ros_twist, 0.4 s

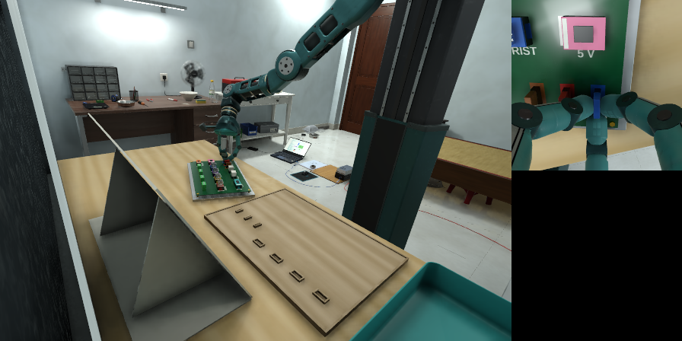R 371 -329 38, 0 6 -100, -60 -80 -5, 5, tips 0 -11 151, 10 6 152, -9 5 152. Base. Camera 681 582 400, -40 -83 -39, -91 41 7

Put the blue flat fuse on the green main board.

twist: {linear: {x: 0.000, y: 0.000, z: 0.000}, angular: {x: 0.00, y: 0.00, z: 0.00}}
gripper: {position: 0.008}
thumb: {thumb_x: 0.000, thumb_y: -0.005, thumb_z: 0.001}
index: {index_x: 0.003, index_y: 0.004, index_z: 0.001}
middle: {middle_x: -0.003, middle_y: 0.004, middle_z: 0.001}
cmd_vel: {linear: {x: 0.000, y: 0.000}, angular: {z: 0.000}}
